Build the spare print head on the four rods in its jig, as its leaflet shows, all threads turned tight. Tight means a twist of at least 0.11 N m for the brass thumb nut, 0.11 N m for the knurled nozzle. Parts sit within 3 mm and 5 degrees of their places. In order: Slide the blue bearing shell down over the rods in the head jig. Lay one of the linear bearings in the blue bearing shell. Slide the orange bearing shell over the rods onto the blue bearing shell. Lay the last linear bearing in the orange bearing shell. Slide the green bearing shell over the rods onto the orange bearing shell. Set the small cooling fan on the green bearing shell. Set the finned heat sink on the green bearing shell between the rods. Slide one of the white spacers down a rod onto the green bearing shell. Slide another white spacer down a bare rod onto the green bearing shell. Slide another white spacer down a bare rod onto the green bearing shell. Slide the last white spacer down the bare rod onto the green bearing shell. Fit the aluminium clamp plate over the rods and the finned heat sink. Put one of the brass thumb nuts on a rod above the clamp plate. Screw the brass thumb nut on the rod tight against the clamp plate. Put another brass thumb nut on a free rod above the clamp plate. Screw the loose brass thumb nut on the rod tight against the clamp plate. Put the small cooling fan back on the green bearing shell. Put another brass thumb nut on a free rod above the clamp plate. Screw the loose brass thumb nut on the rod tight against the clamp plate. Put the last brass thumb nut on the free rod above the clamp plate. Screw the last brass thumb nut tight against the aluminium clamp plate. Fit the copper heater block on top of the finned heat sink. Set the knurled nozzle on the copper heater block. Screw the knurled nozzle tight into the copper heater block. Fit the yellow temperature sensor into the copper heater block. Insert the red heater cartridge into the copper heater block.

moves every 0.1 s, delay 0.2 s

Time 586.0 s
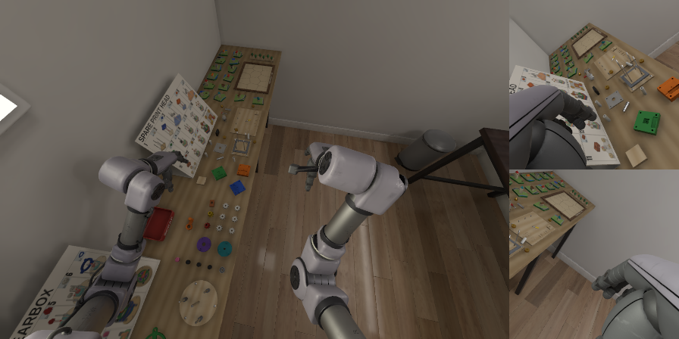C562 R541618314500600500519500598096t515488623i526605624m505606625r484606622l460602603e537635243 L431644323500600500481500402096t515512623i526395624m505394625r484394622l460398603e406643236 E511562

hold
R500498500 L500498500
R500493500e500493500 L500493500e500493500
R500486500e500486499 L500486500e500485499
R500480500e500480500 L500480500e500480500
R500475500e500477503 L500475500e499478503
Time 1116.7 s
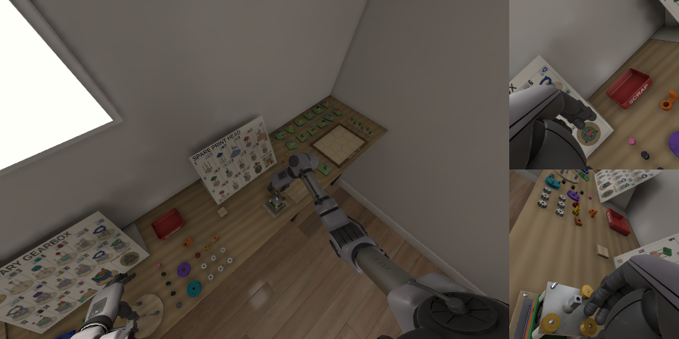C558 R529703344500600501406500466022t514529625i522566626m505566625r489541560l472539554e571646275 L405675241500600500547500412096t515512623i526395624m505394625r484394622l460398603e449651149 E472558

Rr500500503l500499504
R501500499500500500500
R500500500
hold
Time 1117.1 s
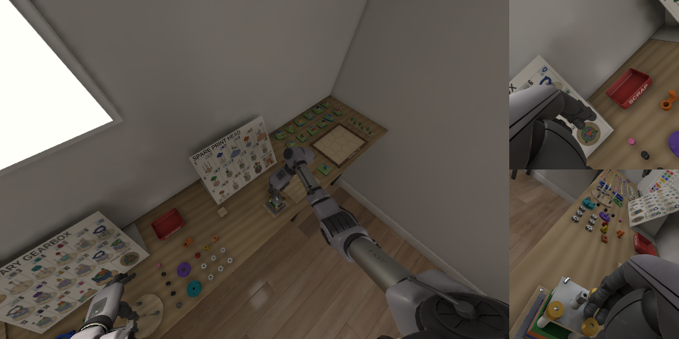C558 R529704344500600500414500448021t515529624i522565625m505565626r489540565l473538558e564641282 L405675241500600500547500412096t515512623i526395624m505394625r484394622l460398603e449651149 E472558

Rt500502500i500498500m500497500
Rt500505500i499494500m500494500
Rt500505500m500494500
Rt500505500i500499500m500494500
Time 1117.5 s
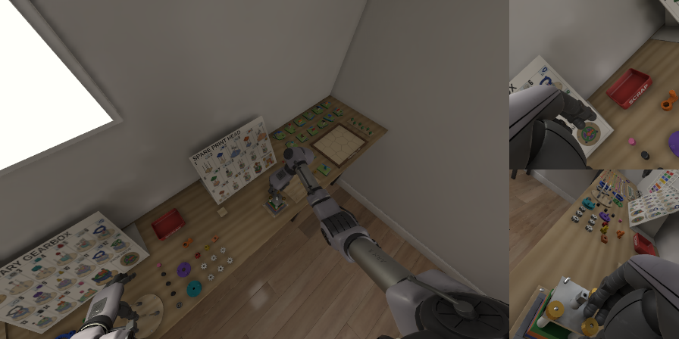C558 R529704344499600501414500448019t515530625i522564626m505564626r489540566l473538560e564641282 L405675241500600500547500412096t515512623i526395624m505394625r484394622l460398603e449651149 E472558

Rt500501499i500498499m500499499
Rt500505498i500495498m500497498l500500499
Rt501509497i499493498m500495497r500500497l500500497
hold
R500499500500504500500r500500497l500500498
R500499500500525500500t501509497r500500497l500500498
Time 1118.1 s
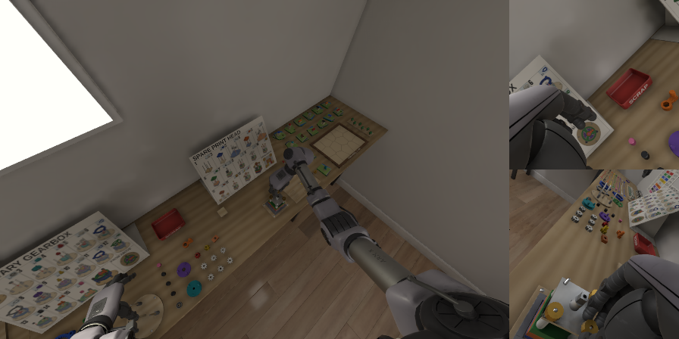C558 R529704343499600501414500448011t515534624i522560625m505560625r489540566l473538559e564641282 L405675241500600500547500412096t515512623i526395624m505394625r484394622l460398603e449651149 E472558

R500499499500547499500l500500498
R500499498500557500500t501510497m500495498r500500497l500500498
R499499499500559501500t501511497i499493498m500494498r500501497l500501498
R499499500501560501500t501512496m500493497l500501498
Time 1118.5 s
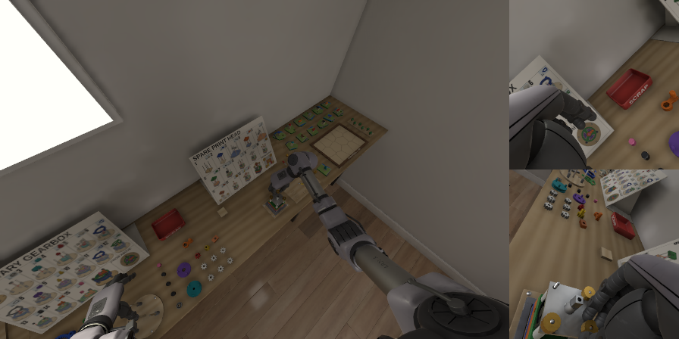C558 R529704343500600501404501471010t515534624i522560625m505559625r489540561l473538556e571646273 L405675241500600500547500412096t515512623i526395624m505394625r484394622l460398603e449651149 E472558

R499499500501562500500r500501498l500501498
R500500500501561500500r500501498l500501498
R500501500502557500500
R500500500502536500500
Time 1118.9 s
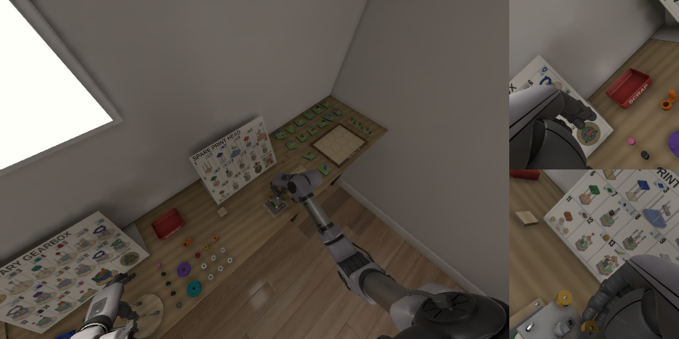C558 R529704343501600499423501564010t515534624i522559625m505559625r488541558l473539553e574654253 L405675240500600500547500412096t515512623i526395624m505394625r484394622l460398603e449651149 E472558

R499500500501514499500
hold
R500500500
R500500500500499500500t502509497i500495498m500495498r500501500
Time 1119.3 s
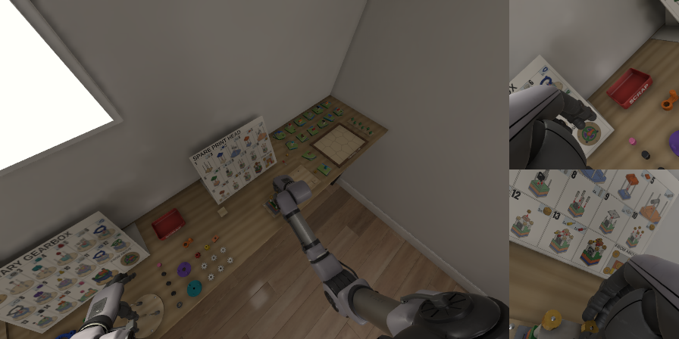C558 R529704343500600500467500594010t515534624i522559625m505559625r488542556l472540551e563657244 L405675241500600500547500412096t515512623i526395624m505394625r484394622l460398603e449651149 E472558

R501500500500494500500t501503499i500498499m500498499
R501499500500486500500t500499500i500501500m500501500r500499500
R501499500500469500500r500499500
R501498500500453500500t499499500i500501500m500501500
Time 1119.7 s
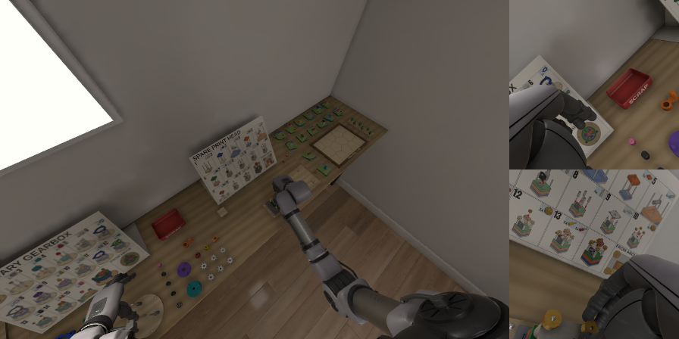C558 R529704343500600501464500593011t515534624i522559625m505559625r488543556l472540551e564657244 L405675241500600500547500412096t515512623i526395624m505394625r484394622l460398603e449651149 E472558

R501497501500445500500m500501500
R500498501499442500500t500497500i500503500m500503500
R500498501499443501500t500497500i500503500m500504500
R500498501499442501500t500498500i500503500
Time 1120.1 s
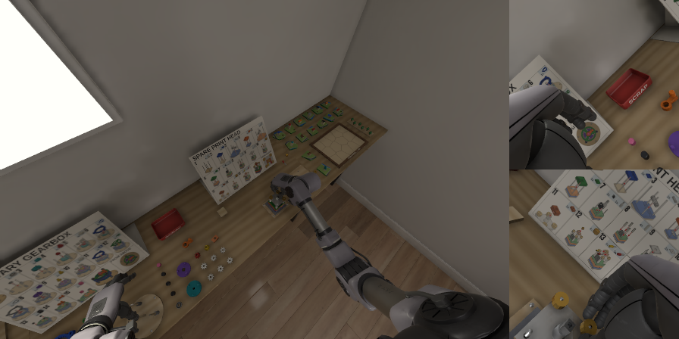C558 R529703343501600501417500556014t515532624i522562626m505561625r488542556l472540551e575654254 L405675241500600500547500412096t515512623i526395624m505394625r484394622l460398603e449651149 E472558

R500500501499442501500r500499505l500499504
R500502501499446501500t500499500l501498505
R500501500499467501500r500499506l500498505
R500500500499488500500r500499505l500499504
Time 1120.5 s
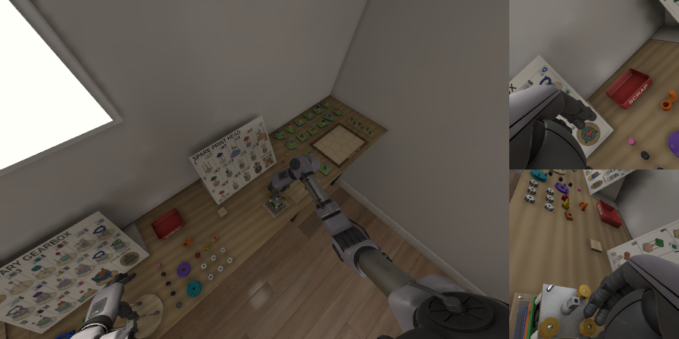C558 R529703343500600501403501475020t515530624i522565626m505565625r488541557l472539552e570646275 L405675241500600500547500412096t515512623i526395624m505394625r484394622l460398603e449651149 E472558

Rl500500503
Rr500500502
Rr500500501
Rr500500501
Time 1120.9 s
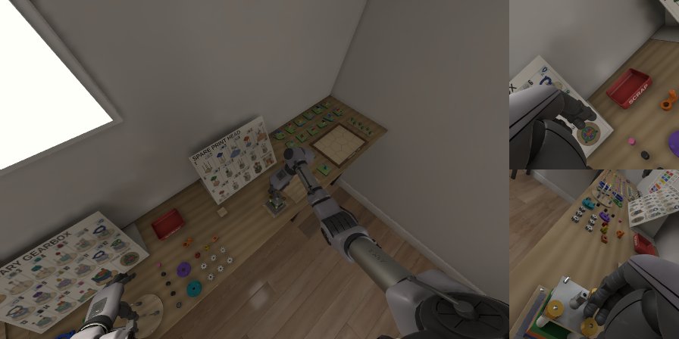C558 R529704344499600501414500448021t515529624i522565626m505565625r489540565l473537559e564641282 L405675241500600500547500412096t515512623i526395624m505394625r484394622l460398603e449651149 E472558

Rt500502501i500496500m500496500
Rt500504501i499494500m500495500
Rt500504500i499494500m500495500
Rt500506500i500499500m500495500
Rt500506500m500495500
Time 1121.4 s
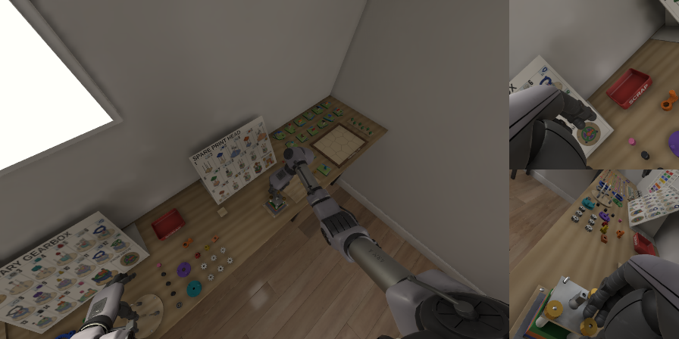C558 R529704344499600501414500449016t515531625i522562626m505562625r489540566l473538559e564641282 L405675241500600500547500412096t515512623i526395624m505394625r484394622l460398603e449651149 E472558

Rt501501499i500497499m500499499
Rt501506498i499493498m500497498r500500499
Rt501510496i499491497m500495497r500500497l500500497
R500500499500513500500i499493498
R500499499500537499500m500496498r500500497
